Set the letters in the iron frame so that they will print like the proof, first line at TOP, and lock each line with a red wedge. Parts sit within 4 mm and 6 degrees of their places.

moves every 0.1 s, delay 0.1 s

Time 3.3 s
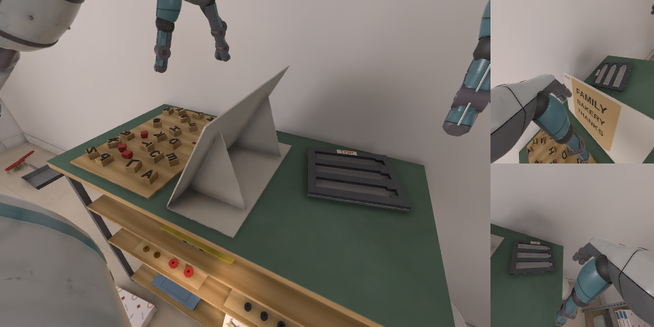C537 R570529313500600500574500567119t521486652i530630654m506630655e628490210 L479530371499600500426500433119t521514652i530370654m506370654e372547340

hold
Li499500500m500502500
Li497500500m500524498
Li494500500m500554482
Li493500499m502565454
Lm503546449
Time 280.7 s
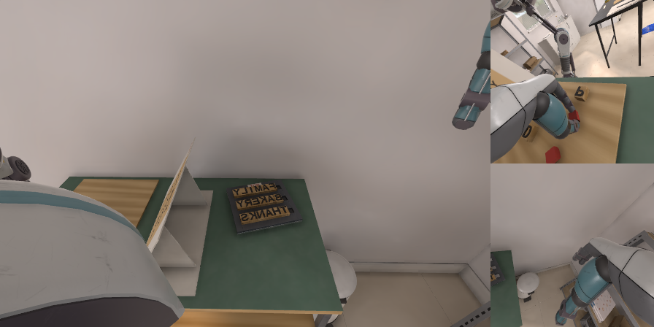C537 R585534326500600500574500568119t521486652i530630654m506630655e638525231 L345663348502600496429504571007t521462653i524424655m509446586e356523312

L506475502500496500500t502487496i501513496m500500496
L518463506500491500500t502488497i502512497m500500496e497475480
L534457512500486499500t502490497i502510497e498472477
L547458517501482499500m500499498e500473479
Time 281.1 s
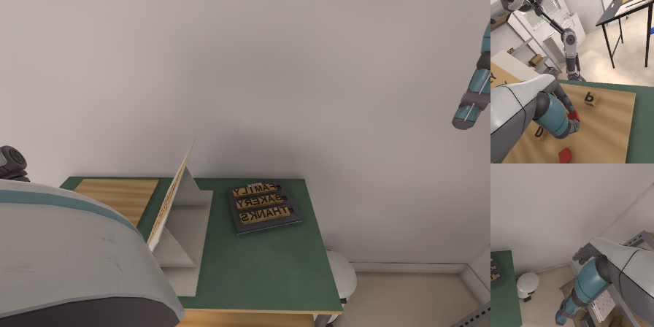C537 R585534326500600500574500568119t521486652i530630654m506630655e638525231 L350652350501600497424503565007t521462653i524423655m509446581e356517308

L555463520500479498500t501491498i501509497e502476482
L558464522500478496500m500498498
L558464522500478495500t501489497i501510497
L557464521501478495500t502488497i502511497
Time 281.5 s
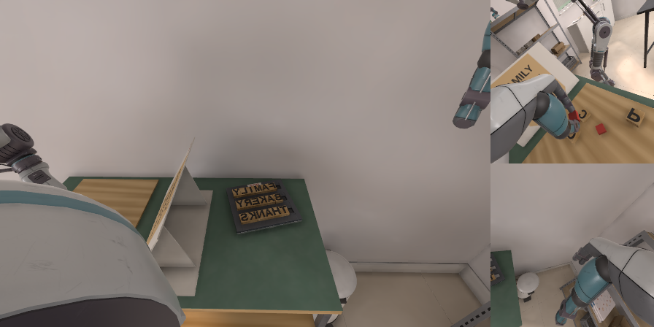C537 R585534326500600500574500567119t521486652i530630654m506630655e638525231 L371636358504600498409504541008t521463653i524423654m509445579e356505300

L557464521501478495500t502487497i502512497e501483483
L557464521500478494500e500485483
L558464522500478494500e501486485
L558464522500478494500t502489497
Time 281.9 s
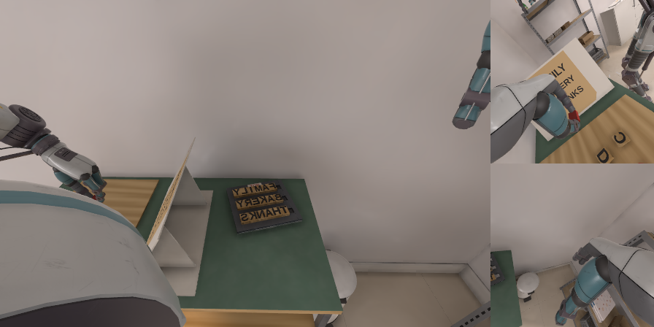C537 R585534326500600500574500567119t521486652i530630654m506630655e638525231 L394622367509600500401509512008t522462653i524423655m509444578e358497295

L558464522500478494500t502490498i501510497
L558464522500478494500t502491498i501509497
L558464522499478494500t501492498
L558464521499478494500t501492498i501508498e509484497
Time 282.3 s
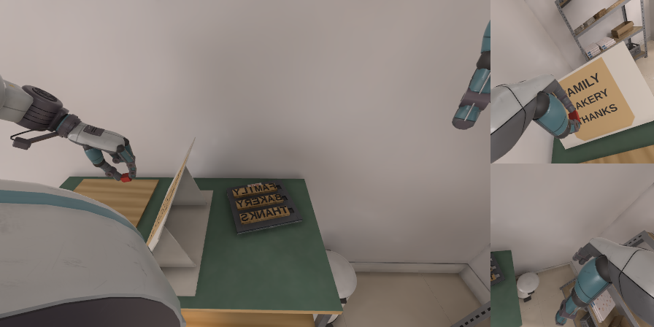C537 R585534326500600500574500567119t521486652i530630654m506630655e638525231 L417608377514599503403515483008t522462653i524423655m509444578e361489291

L559466522498478495500t501491498e511483501
L560468522498478496500i501509498
L562473523498478497500
L564479524498478497500
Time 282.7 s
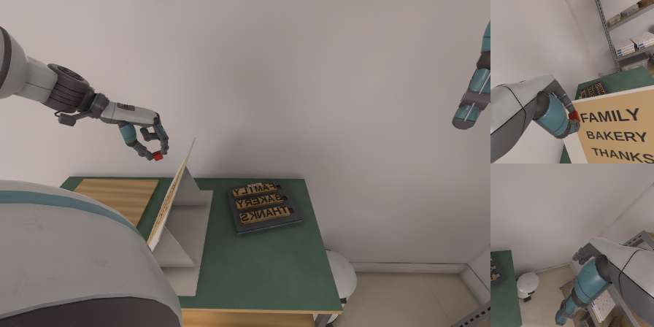C537 R585534326500600500574500567119t521486652i530630654m506630655e638525231 L441595386518598504413518454008t522462653i523423655m509444578e367481293

L566491525498478498500t501492498i501508498
L566503525498478498500t501493498i501507498
L564517524497478499500t501494498
L561529524497478499500i501506498
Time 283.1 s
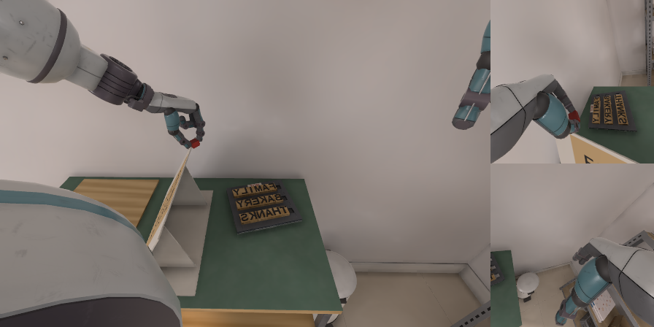C537 R585534326500600500574500567119t521486652i530630654m506630655e638525231 L467592396518598506431517430009t522462653i523423655m509444578e380472306

L556537522498479500500t501492498i501507498e527526562
L549540519498480501500t501489498i501509498e521536559
L543538516498482502500t502487497i502512497
L537534514498484502500t501487496i502513496
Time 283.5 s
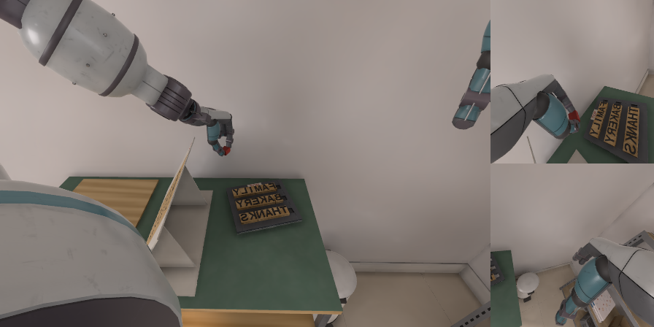C537 R585534326500600500574500567119t521486652i530630654m506630655e638525231 L488606404515599505453512413008t522462653i523423655m509444578e393478329

L533530513499486502500t501489497i502512496
L530529512499486502500t501491498i501510497e522535539
L527527511499487502500e523532535
L525524510499489502500t501490497e517536530
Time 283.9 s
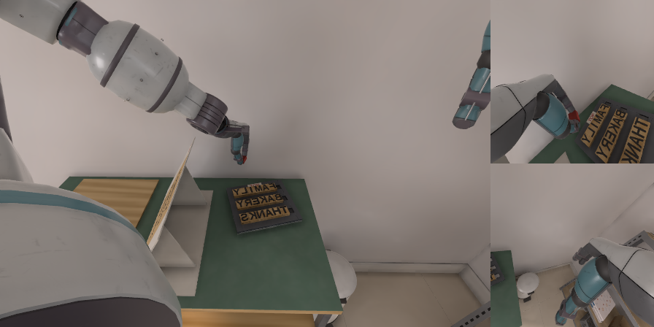C537 R585534326501600500574500568119t521486652i530630654m506630655e638525231 L501618409510599505470508405008t522462653i524423655m509444578e403491348

L523521509499491502500e509542526
L521521508499491502500e510545525
L521519509499490502500t501489497i501511497e522530523
L521521509499490502500t502488497i502512497e535513521
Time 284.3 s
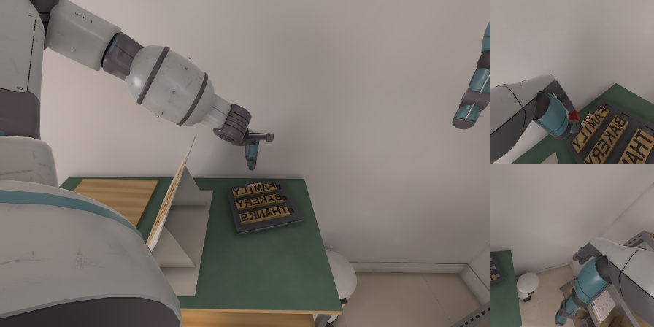C537 R585534326501600500574500567119t521486652i530630654m506630655e638525231 L511627413506600504483505402008t522462653i524423655m509444578e410506359

L524523509499490502500t502487497
L526522509500490502500
L527522510500490502500t501489497
L529527512500488502500t501490498i502511497
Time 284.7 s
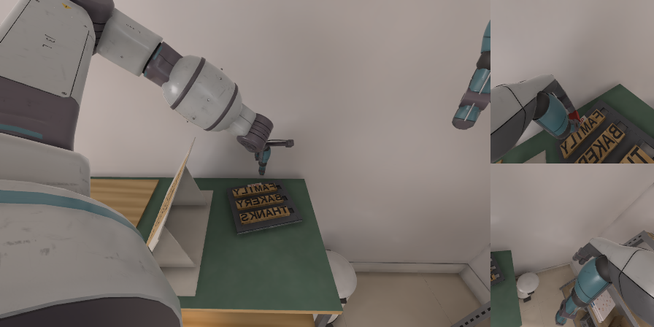C537 R585534326500600500574500567119t521486652i530630654m506630655e638525231 L520636416503600504497504400008t522462653i524423655m509444578e427509367

L535532514499485502500t501491498i501510497
L537536514499484502500t501492498i501509497
L535535512500486501500t501492498i501508498
L525529508501490500500t501493498
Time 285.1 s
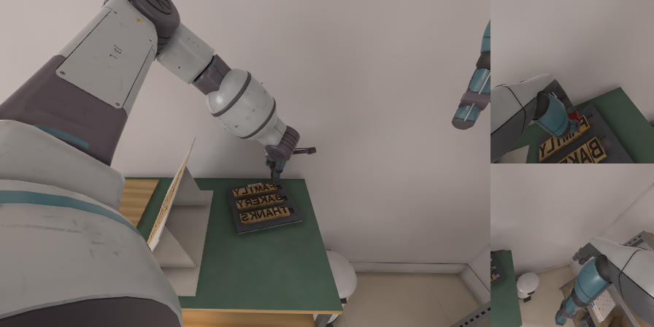C537 R585534326501600500574500568119t521486652i530630654m506630655e638525231 L533649422499600502517502402008t522462653i523423655m509444578e454514374

L513521504t501492498
L503512501501498499500
hold
L499500500
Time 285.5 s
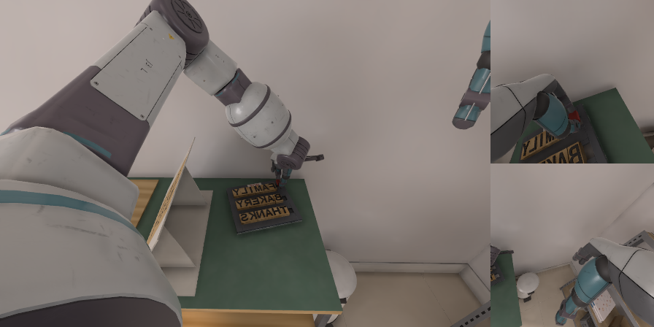C537 R585534326500600500574500568119t521486652i530630654m506630655e638525231 L538657423499600503524503403008t522462653i524423655m509444578e467521375

hold
hold
hold
hold
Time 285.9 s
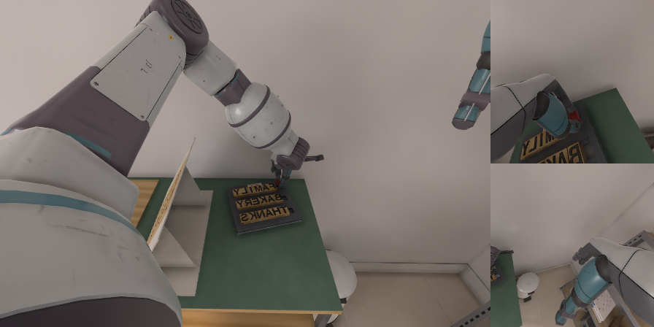C537 R585534326500600500574500568119t521486652i530630654m506630655e638525231 L538657423499600503524503403008t522462653i524423655m509444578e467521375

L498504500501498501500
L497509500502496501500t501494499i501506499
L498511500t500498500i500502500
L498509501t500501500i500500499
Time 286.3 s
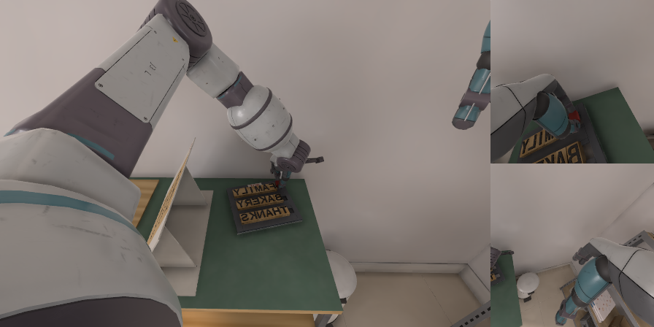C537 R585534326500600500574500568119t521486652i530630654m506630655e638525231 L538659424499600505527505404009t522462653i524422655m509444578e469522376

L499506501i500500499
L499505500t500501500i500499500
L500503500i500499500
Lt500503500i499497500
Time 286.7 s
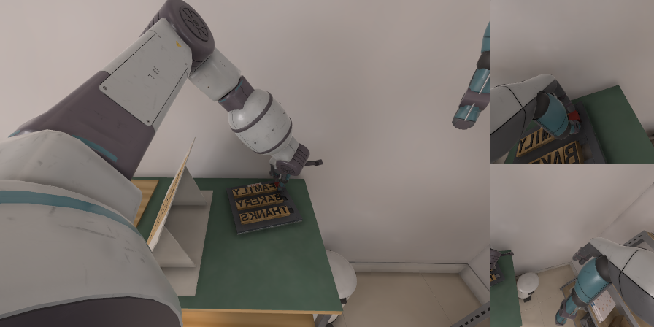C537 R585534326500600500574500568119t521486652i530630654m506630655e638525231 L537662424498600505527505404011t522464653i523421655m509444578e470524376

L500501500t500504500i499495500m500501504
Lm500502508
Lm500502509
L500498500m500502505
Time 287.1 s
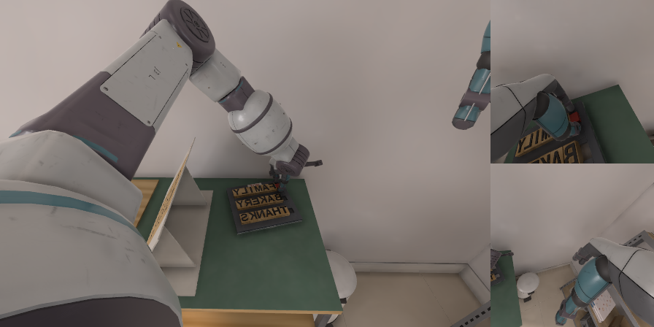C537 R585534326500600500574500568119t521486652i530630654m506630655e638525231 L537662424498600505527505404016t522468653i523416655m509446584e470524376

L500494500m500501504
L500491499m500500503e501491498
L501490497m500500503e500491498
L503492491m500499502
